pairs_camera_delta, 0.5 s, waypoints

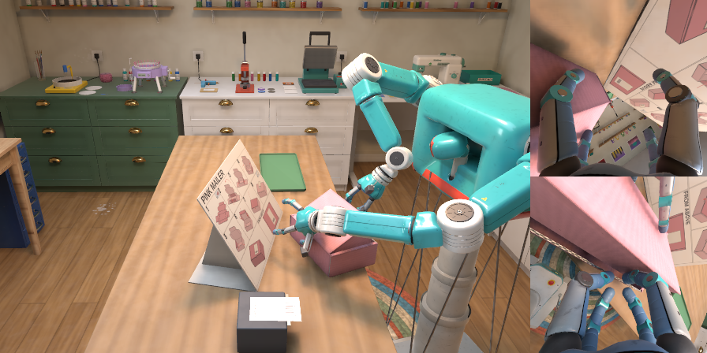R 266 99 1346, -59 71 37, -23 -59 77, 21, tips 0 -18 123, 16 0 122, 0 17 123, -17 0 123. L 86 136 1290, -43 10 90, -81 39 -43, 121, tips 0 66 123, 66 0 123, 0 -68 122, -66 0 123. Base. Camera 773, 1 -90 -43

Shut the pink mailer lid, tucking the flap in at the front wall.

R: position x=-3 y=+1 z=+1 rotation rx=+0.2 ry=+0.1 rz=+0.0 grip=+1 thumb thumb_x=+0 thumb_y=+0 thumb_z=+0 index index_x=+12 index_y=+0 index_z=+4 middle middle_x=+0 middle_y=+1 middle_z=-1 ring ring_x=-1 ring_y=+0 ring_z=-1 | L: position x=+1 y=+13 z=+6 rotation rx=-2.0 ry=-0.2 rz=+1.1 grip=-14 thumb thumb_x=+0 thumb_y=+0 thumb_z=+0 index index_x=+1 index_y=+0 index_z=+0 middle middle_x=+0 middle_y=+6 middle_z=+2 ring ring_x=+0 ring_y=+0 ring_z=+0 | base forward=+0 left=+0 turn_left=+0.0
